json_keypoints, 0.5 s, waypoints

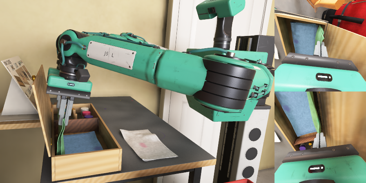R 728 121 142, 16 2 -99, 97 16 16, 2. L 700 288 143, 17 3 -99, 97 16 17, 2. Base. Camera 632 881 351, -22 -96 -20, -98 21 6
{"right": {"points": [709.0, 118.6, 260.6, 717.6, 118.9, 140.4, 739.1, 122.3, 143.9]}, "left": {"points": [680.1, 285.2, 261.3, 711.0, 290.2, 145.0, 689.3, 286.7, 141.2]}, "base": [0.0, 0.0, 0.000]}

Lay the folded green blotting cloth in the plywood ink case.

{"right": {"points": [640.1, 107.3, 202.3, 648.7, 108.2, 82.1, 668.2, 111.3, 85.2]}, "left": {"points": [609.9, 274.3, 202.4, 640.6, 279.0, 86.0, 619.6, 275.7, 82.3]}}
